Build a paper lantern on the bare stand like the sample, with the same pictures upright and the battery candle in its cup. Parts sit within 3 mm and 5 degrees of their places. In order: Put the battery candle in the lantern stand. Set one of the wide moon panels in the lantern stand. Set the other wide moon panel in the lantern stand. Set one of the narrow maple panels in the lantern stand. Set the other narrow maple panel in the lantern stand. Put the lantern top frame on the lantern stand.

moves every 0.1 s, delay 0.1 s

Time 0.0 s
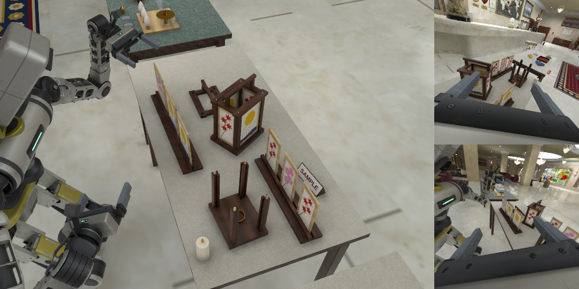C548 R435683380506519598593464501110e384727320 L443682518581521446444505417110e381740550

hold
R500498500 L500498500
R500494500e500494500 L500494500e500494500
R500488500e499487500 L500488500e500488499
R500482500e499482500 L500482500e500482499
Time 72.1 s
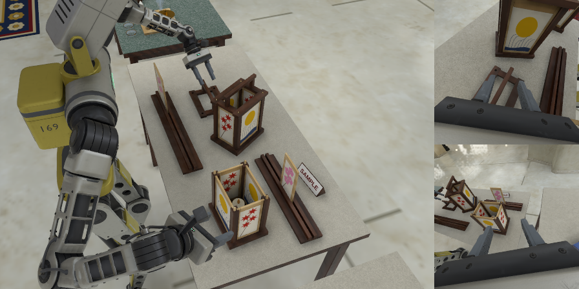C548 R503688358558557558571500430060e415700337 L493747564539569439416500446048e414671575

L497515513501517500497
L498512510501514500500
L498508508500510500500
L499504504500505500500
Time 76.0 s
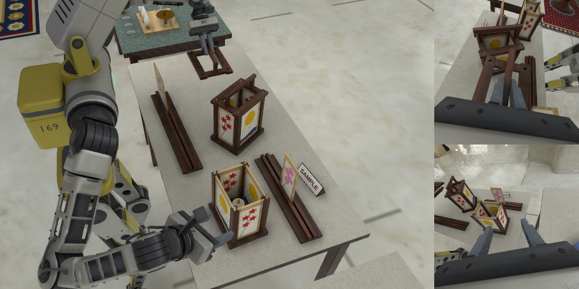C548 R503688358558557558571500430060e415700337 L496703554524570432406500466014e412658577

L507467459
L508476453499499500500
L509485449
L509492447
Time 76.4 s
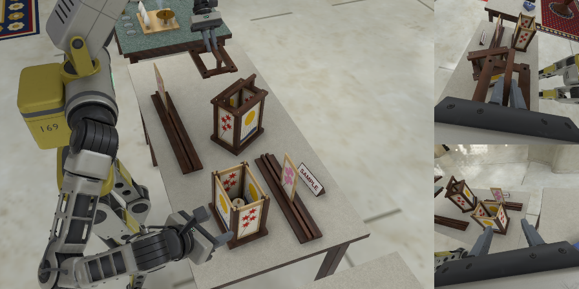C548 R503688358558557558571500430060e415700337 L499689532525570433406500465014e414653577

L509497446
L509499446500499500500e521494494
L509500446e524491492
L509499446e527492490
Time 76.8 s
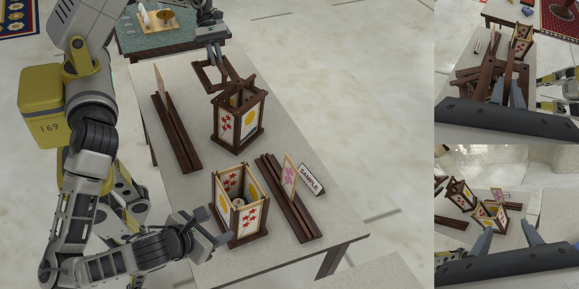C548 R503688358558557558571500430060e415700337 L504689509525570433406500465014e423651574

L509500447e530492487
L509500447500499500500e532491484
L509500446e533489481
L509499446500499499500e534487477
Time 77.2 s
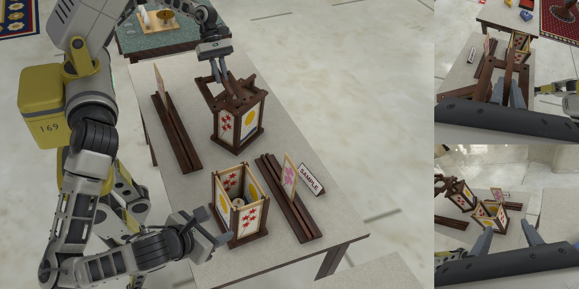C548 R503688358558557558571500430060e415700337 L508689485526570433407500464014e438647567

L508499446e533486474
L508500447500499500500e533487470
L510500447e533487466
L510500447e531486462
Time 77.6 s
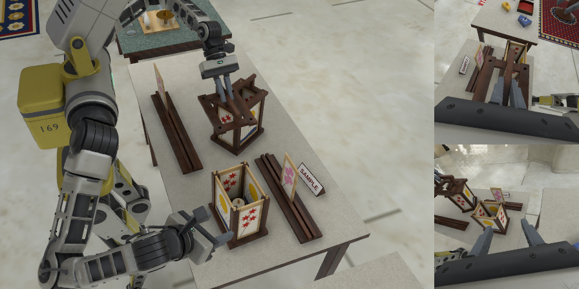C548 R503688358558557558571500430060e415700337 L512689462526570434407500463014e452641554

L510499447499499499500
L509500447
L510500447500499500500
L510501447
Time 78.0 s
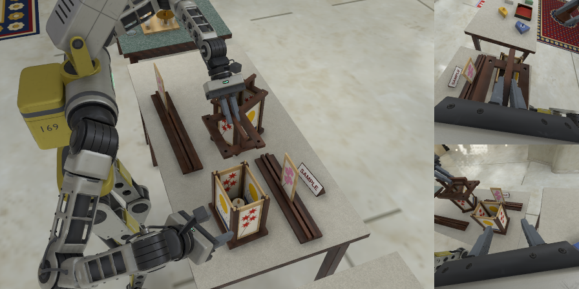C548 R503688358558557558571500430060e415700337 L516689438527570433407499462014e464636535

L509507450500499499500
L509514455
L507519466500499500500
L505521477500499500500
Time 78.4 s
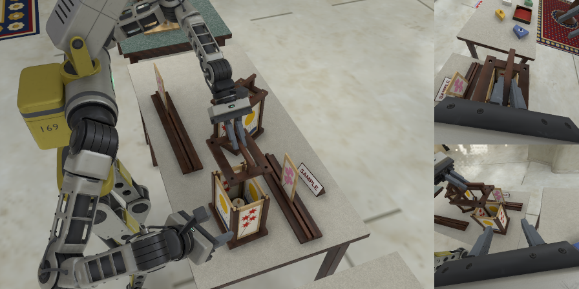C548 R503688358558557558571500430060e415700337 L519694418527570434408500461014e471638517

L504524486
L503526490
L502526493
L501522496
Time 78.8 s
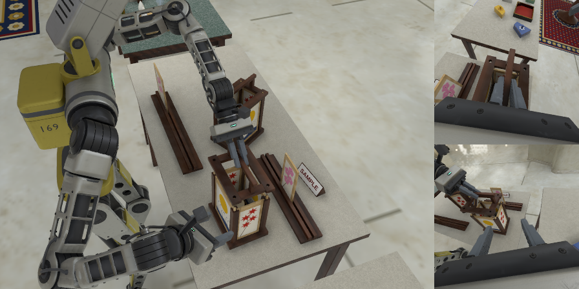C548 R503688358558557558571500430060e415700337 L520704414528570434408500461014e473642511

L500513498
hold
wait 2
L500501501
L501503501
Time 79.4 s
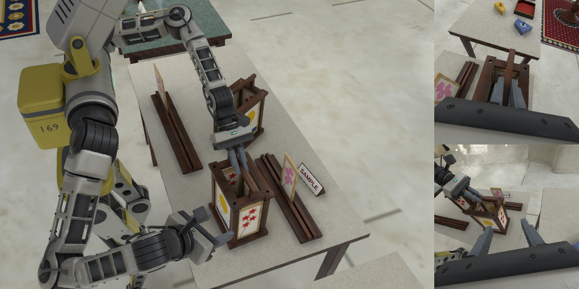C548 R503688358558557558571500430060e415700337 L520709413528570434408500461014e474646509

L501505500
L500506500
L500506500
L500505500
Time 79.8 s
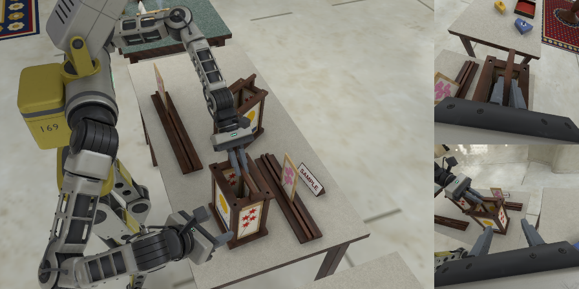C548 R503688358558557558571500430060e415700337 L520711413528570434408500461014e474647509

L500505500
L500505500
L500505500
L500505501
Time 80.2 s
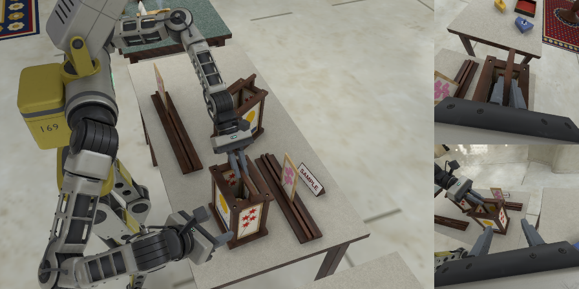C548 R503688358558557558571500430060e415700337 L520713413528570434408500461014e474648509

hold
hold
L500501500500500500520
hold
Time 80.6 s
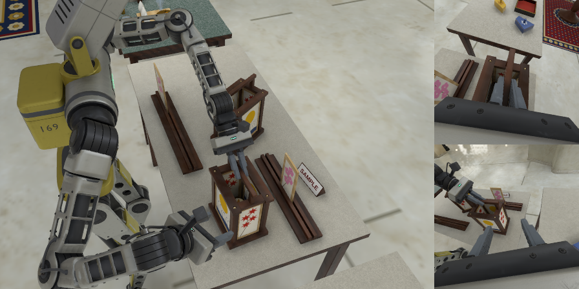C548 R503688358558557558571500430060e415700337 L520714413528569434408500461018e474649509

hold
L498492503
L496480508500500500506e497481507
L494470515e494474515
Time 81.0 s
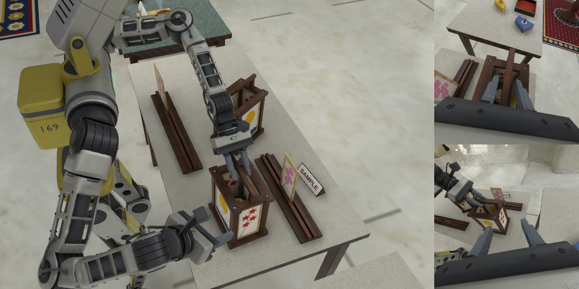C548 R503688358558557558571500430060e415700337 L520712414528569434408500461040e473645510

L490465521500500500510e491473524
L484468529e487473532
L478475536500500500514e483474537
L474482540
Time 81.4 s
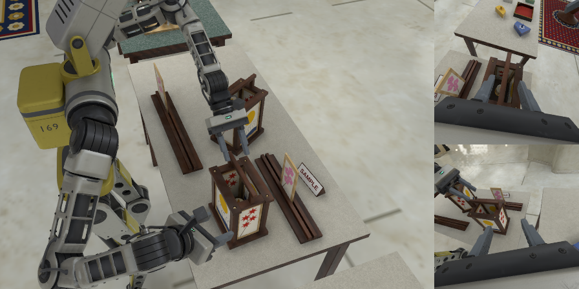C548 R503688358558557558571500430060e415700337 L514698424529569434408500460062e468632523

L473484542500500501506
L476487537
L481491529
L488495518
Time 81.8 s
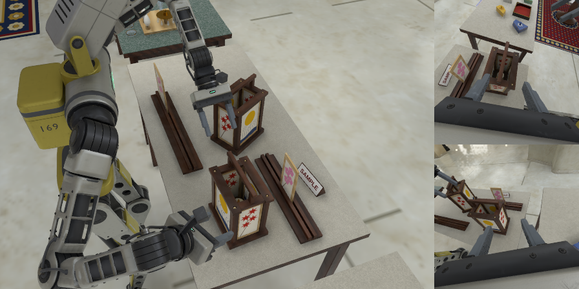C548 R503688358558557558571500430060e415700337 L503691441529569434408500460070e458627539

L495498507
hold
hold
hold
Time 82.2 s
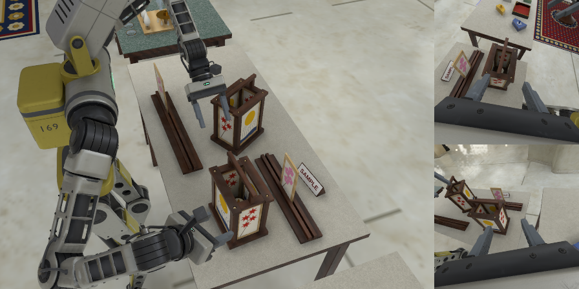C548 R503688358558557558571500430060e415700337 L501690444528569434408500460070e457627541

hold
hold
hold
hold
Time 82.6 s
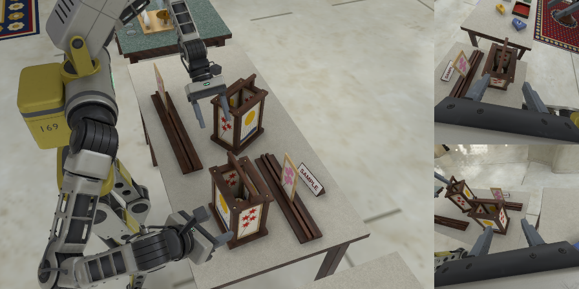C548 R503688358558557558571500430060e415700337 L501690444528569434408500460070e457627541

hold
hold
hold
hold
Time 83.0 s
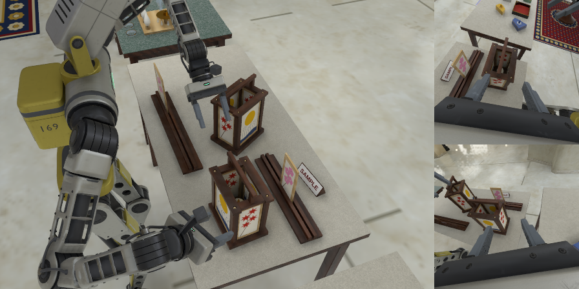C548 R503688358558557558571500430060e415700337 L501691444528569434408500460070e457627541

done
